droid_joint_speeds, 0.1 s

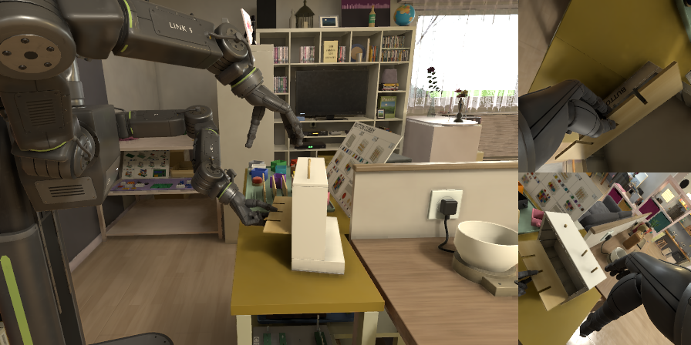R joints -13 128 28 112 104 -56 43, 493 -284 1089, 0 0 -100, 100 0 0, 81, tips 13 -10 103, 18 89 104, 3 90 105, -11 90 102, -24 88 86. L joints 93 -1 -114 98 30 -62 -79, 534 -157 872, 90 -44 1, 0 2 100, 0, tips 13 -31 105, 20 -43 106, 5 -44 105, -9 -36 47, -18 -35 42. Torso joints 624. Base. Camera 304 -877 1200, 25 93 -27, 96 -26 -2

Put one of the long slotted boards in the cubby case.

[0.00, 0.00, 0.00, 0.00, 0.00, 0.00, 0.00, 0.00, 0.000, 0.000, 0.000, 0.000, 0.000, 0.000, 0.000, 0.000, 0.000, 0.000, 0.000, 0.000, 0.000, 0.000, 0.000, -0.01, -0.02, 0.00, -0.08, 0.02, 0.04, -0.03, 1.00, 0.000, 0.000, 0.000, 0.000, 0.000, 0.000, 0.000, 0.000, 0.000, 0.000, 0.000, 0.000, 0.000, 0.000, 0.000, 0.000, 0.000, 0.000, 0.00]
